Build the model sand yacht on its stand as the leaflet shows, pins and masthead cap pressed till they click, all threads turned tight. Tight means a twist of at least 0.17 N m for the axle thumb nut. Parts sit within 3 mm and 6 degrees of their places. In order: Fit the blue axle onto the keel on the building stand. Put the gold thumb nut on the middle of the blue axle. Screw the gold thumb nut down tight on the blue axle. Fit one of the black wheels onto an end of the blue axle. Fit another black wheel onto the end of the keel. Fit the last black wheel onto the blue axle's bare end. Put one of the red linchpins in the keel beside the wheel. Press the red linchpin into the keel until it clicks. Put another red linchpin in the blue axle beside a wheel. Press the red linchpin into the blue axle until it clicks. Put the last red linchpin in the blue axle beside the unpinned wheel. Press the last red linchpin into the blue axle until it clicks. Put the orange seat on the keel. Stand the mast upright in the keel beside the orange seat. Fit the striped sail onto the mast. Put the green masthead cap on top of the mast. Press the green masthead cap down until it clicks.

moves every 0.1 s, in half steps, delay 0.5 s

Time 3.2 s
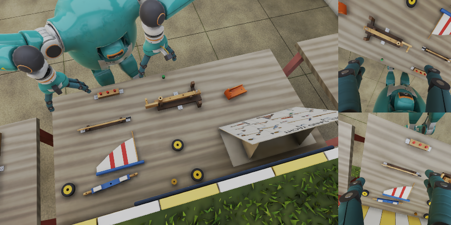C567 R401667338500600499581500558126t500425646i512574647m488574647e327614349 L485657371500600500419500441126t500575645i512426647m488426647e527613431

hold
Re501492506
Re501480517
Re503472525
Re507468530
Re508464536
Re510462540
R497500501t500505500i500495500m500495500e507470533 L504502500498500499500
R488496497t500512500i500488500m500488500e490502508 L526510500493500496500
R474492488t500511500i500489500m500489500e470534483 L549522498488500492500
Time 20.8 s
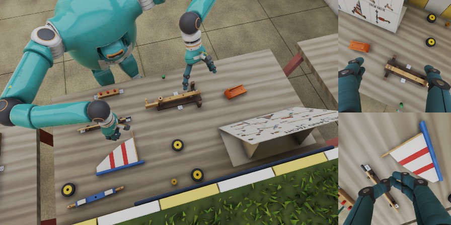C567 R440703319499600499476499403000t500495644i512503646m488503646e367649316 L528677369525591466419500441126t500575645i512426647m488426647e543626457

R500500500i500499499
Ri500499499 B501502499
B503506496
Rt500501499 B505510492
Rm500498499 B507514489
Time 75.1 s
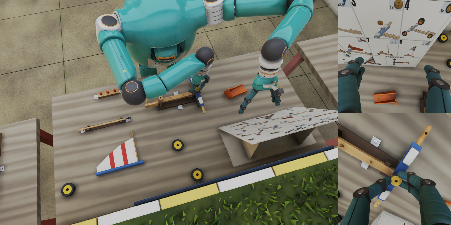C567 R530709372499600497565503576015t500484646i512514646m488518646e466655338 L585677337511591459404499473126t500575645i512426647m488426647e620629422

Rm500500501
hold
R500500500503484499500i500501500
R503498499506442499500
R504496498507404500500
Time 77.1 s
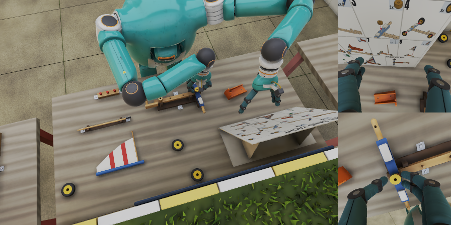C567 R531709373500600500401500483029t500476645i512522647m488523647e465657338 L585677337511591459404499473126t500575645i512426647m488426647e620629422

R497500501500388500500
R498500499500390500500
R498500499500390500500
R498500499500388500500
R498500499502388501500
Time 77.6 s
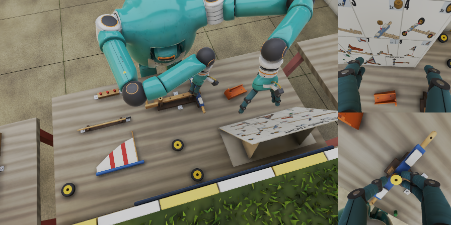C567 R531709373500600500464500407029t500476645i512522647m488523647e466657338 L585677337511591459404499473126t500575645i512426647m488426647e620629422

R498500499502388501500
R500500500500388500500
R501500498500388500500
R501500498502390501500
R499500497502388501500
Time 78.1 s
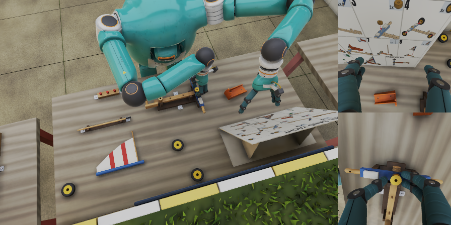C567 R530709373500600500562500421029t500476645i512522647m488523647e465657338 L585677337511591459404499473126t500575645i512426647m488426647e620629422

R498500499500404500500
R500500500500448500500
hold
R500500500500498500500
hold
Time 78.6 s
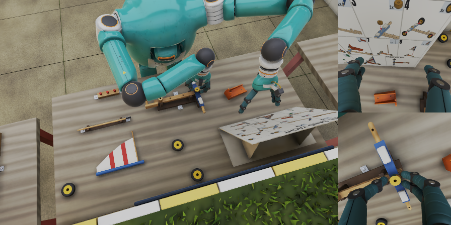C567 R530709372499600500599501512029t500476645i512522647m488523647e465658338 L585677337511591459404499473126t500575645i512426647m488426647e620629422

hold
Rt500505500i500495500m500495500
R499498497
Rt500505500i500495500m500495500
Rt500505500i500495500m500495500
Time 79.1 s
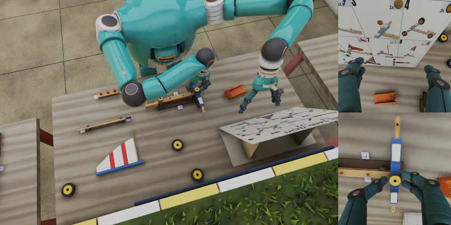C567 R530709372500600500594500535029t500476645i512522647m488523647e465658338 L585677337511591459404499473126t500575645i512426647m488426647e620629422

Rt500505500i500495500m500495500
R500500500500508500500t500501500i500499500m500498500
R500500500500546500500t500511496i500492497m500491497
R499502502500588500500t500521490i500485493m500484493
R499502502500608500500t500527486i500480491m500478490
R501500503500612500500t500525486
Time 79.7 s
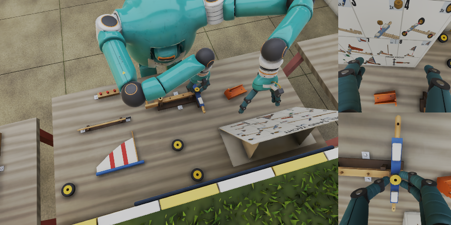C567 R530709372500600500594500535018t500482646i512517647m488517647e465657338 L585677337511591459404499473126t500575645i512426647m488426647e620629422

R502500501498612499500t500525486i500480491m500478490
R502500501498612499500t500525487e500492500
R502500501500612500500
R502500501500614500500
R502500501500614500500
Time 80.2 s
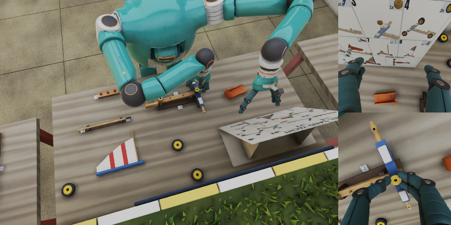C567 R530709372500600500596500472013t500485645i512514646m488515646e465658338 L585677337511591459404499473126t500575645i512426647m488426647e620629422

R500500500500612500500
R500500500500612500500
R501500498500612500500
R503500499500612500500
R503500499500610500500
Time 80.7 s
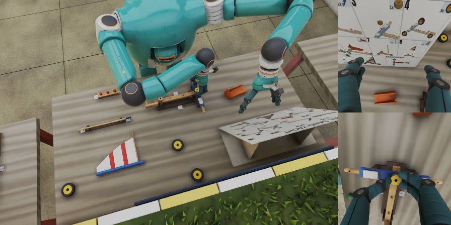C567 R530709373500600500525500403012t500486644i512514646m488515646e465657338 L585677337511591459404499473126t500575645i512426647m488426647e620629422

R501500498498612499500
R501500498498614499500
R500500500500612500500
R498500499500612500500
R498500499500612500500
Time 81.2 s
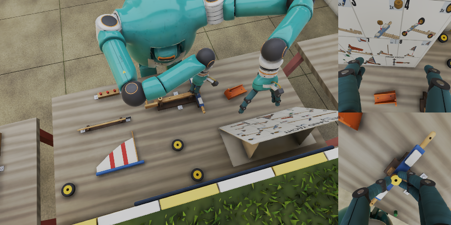C567 R531709372500600501429500429012t500485644i512514646m488515646e465657338 L585677337511591459404499473126t500575645i512426647m488426647e620629422

R498500499500612500500
R498500499500612500500
R500500500500612500500
R500500500500612500500
R500500500500614500500
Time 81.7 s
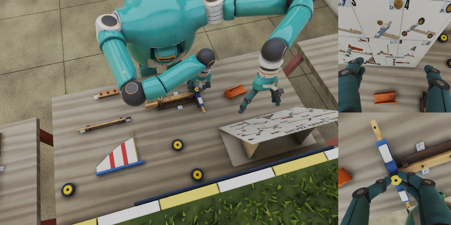C567 R531709372500600500403500526012t500485644i512514646m488515646e465656338 L585677336511591459404499473126t500575645i512426647m488426647e620629422

R497500501500612500500
R497500501500612500500
R499500502500614500500
R499500502500604500500
R500500500500566500500
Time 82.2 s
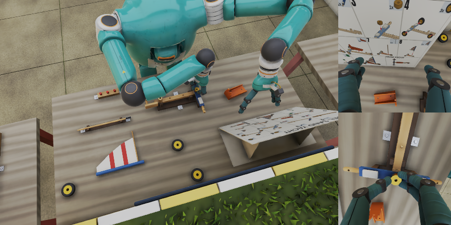C567 R530709372500600500473500596012t500486644i512514646m488515646e465656338 L585677336511591459404499473126t500575645i512426647m488426647e620629422

R500500500499524502500
hold
R500500500500500500500
Rt500518491i500485494m500483493
Rt500506497i500495498m500494498
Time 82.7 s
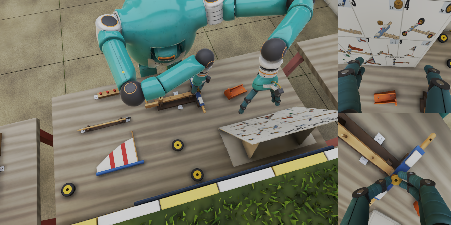C567 R530709372500600501564499577012t500485644i512514646m488515646e464656338 L585677336511591459404499473126t500575645i512426647m488426647e620629422

Rt500499500i500501500m500501500
Rt500499500i500502500m500502500
Rt500498500i500503500m500503500
Rt500497500i500504500m500504500
Rt500494500i500506500m500505500
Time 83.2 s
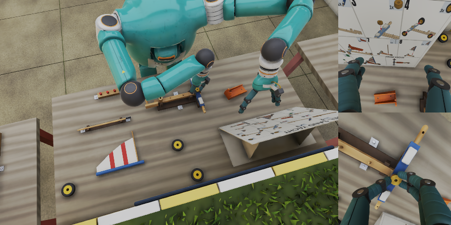C567 R530709372500600500568500573013t500485644i512514646m488515646e464656338 L585677337511591459404499473126t500575645i512426647m488426647e620629422

Rm500504500
hold
Rm500501500
hold
Rt500500501
R500500500500492500500
